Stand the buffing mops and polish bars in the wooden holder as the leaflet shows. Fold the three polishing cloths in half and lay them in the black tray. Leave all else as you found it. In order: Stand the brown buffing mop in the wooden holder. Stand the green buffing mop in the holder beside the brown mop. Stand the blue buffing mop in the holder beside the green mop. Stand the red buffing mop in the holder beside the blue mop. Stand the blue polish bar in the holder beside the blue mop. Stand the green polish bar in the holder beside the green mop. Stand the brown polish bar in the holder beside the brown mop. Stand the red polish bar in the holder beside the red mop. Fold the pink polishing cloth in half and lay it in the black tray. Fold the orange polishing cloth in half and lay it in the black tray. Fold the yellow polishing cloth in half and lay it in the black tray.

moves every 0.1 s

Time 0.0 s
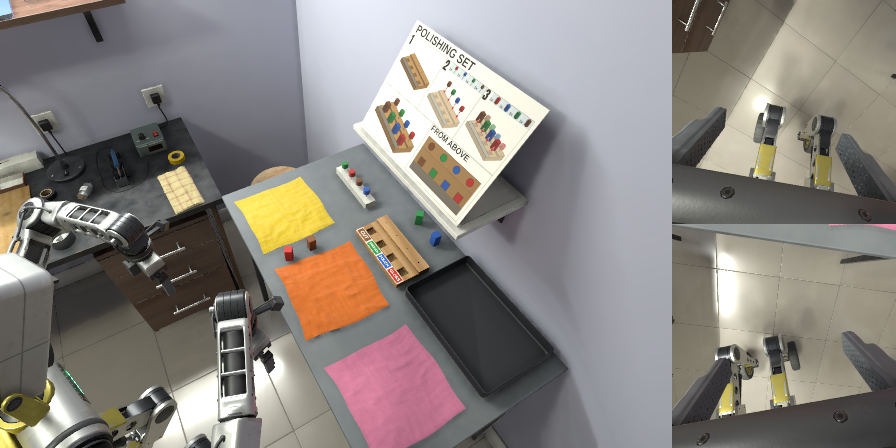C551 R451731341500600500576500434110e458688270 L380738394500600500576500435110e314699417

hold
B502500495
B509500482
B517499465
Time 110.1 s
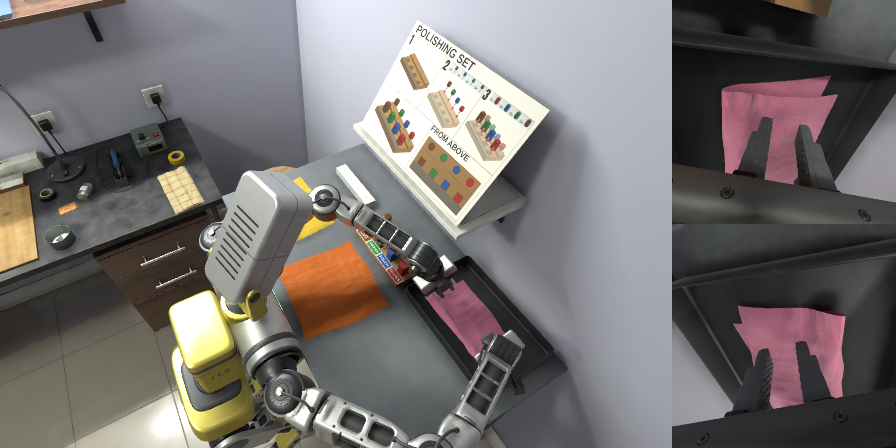C551 R604766356528588538421543457024e540710281 L580766400547588504579456543024e492707434

R509508510 L513508503498501499500
R508510509 L512510503
R507511506 L509511502
R504511503 L504511501
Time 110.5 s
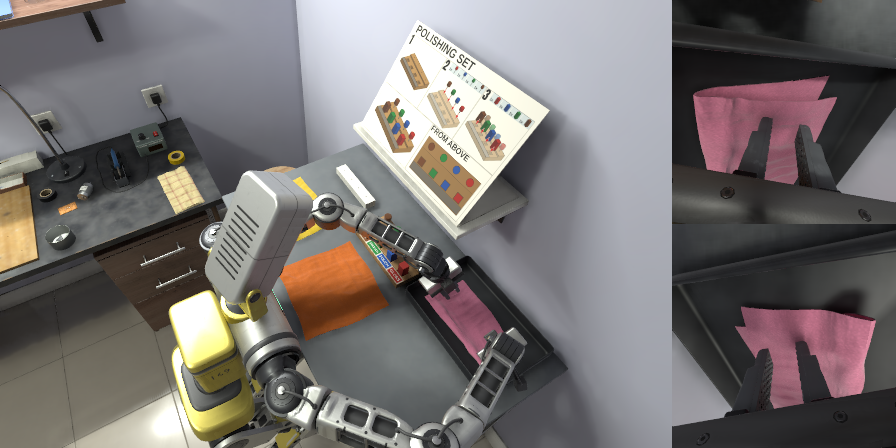C551 R607770359527588539421543457024e543711286 L584770401547588502579457543024e494712431

R501508500 L501507501
hold
L500504500
hold
R500504500
R500503500 L500503500
R500502500 L500502500
L499501500
R501502502 L497501500
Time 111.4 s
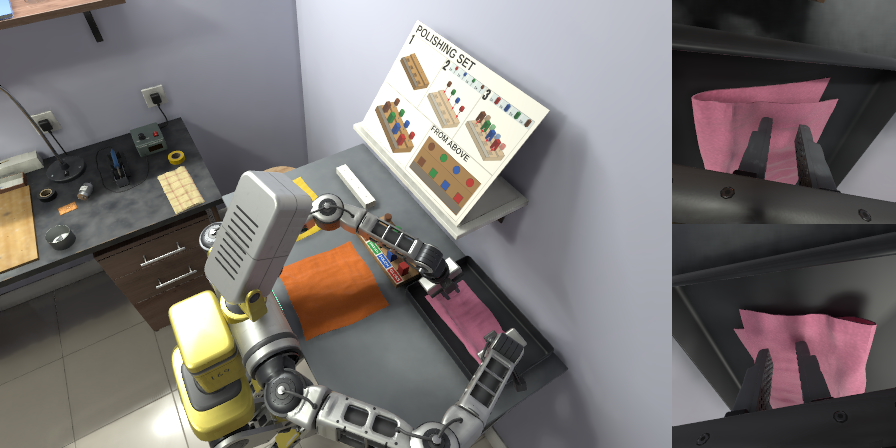C551 R607771359528588539421544457024e543712286 L584770401548588502579456543024e494713431

R501502504 L496502500
R501502505 L496502501
R501502504 L496501501
R502502504 L496501501
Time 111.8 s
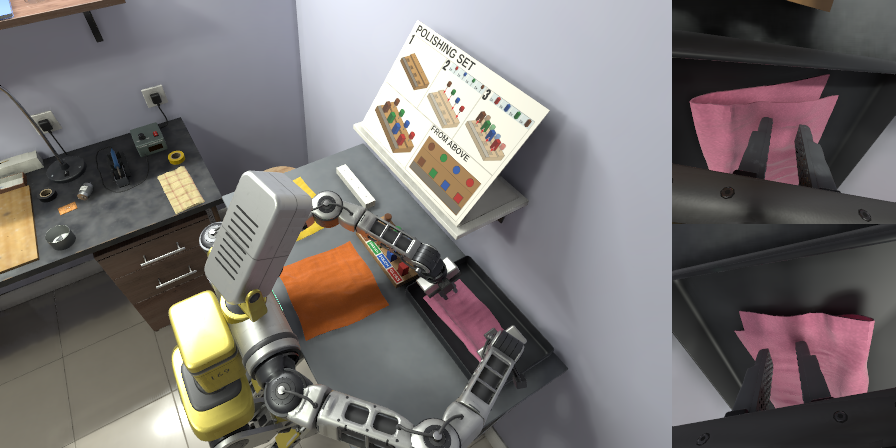C551 R608771361528588539421544457024e544712288 L583770401548588502579456543024e493712433

L496502500
hold
R500502501
hold
hold
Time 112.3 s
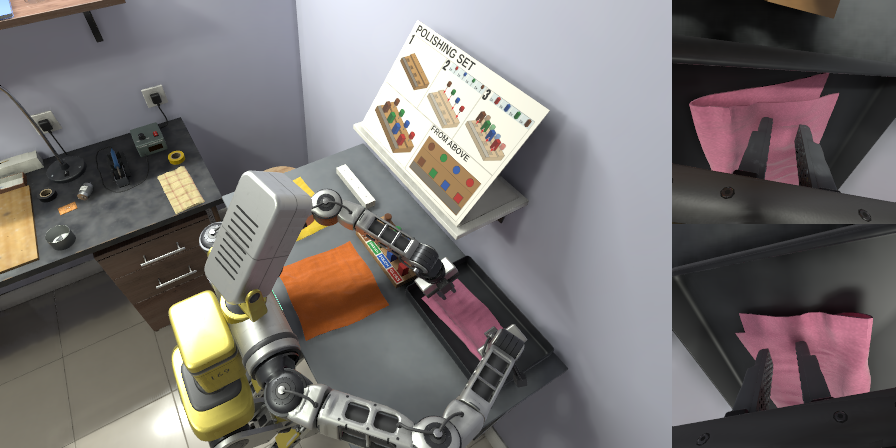C551 R608771362528588539421544457024e544712289 L582771401548588502579456543024e493711434

R500502497 L500501498
R499502495 L500501496
R499502493 L500501493
R499502493 L499501493
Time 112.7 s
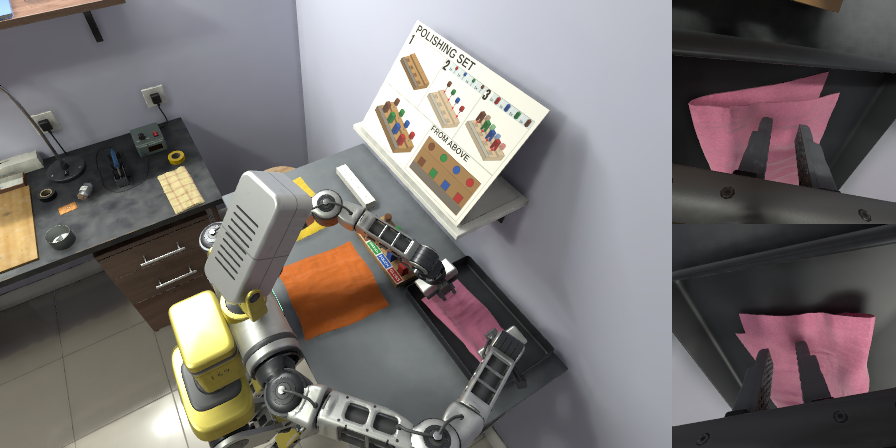C551 R608771360528588539421544457024e544712287 L581771399548588502579456543024e493711433

R500502493 L499501494
R500502494 L500502495
hold
hold
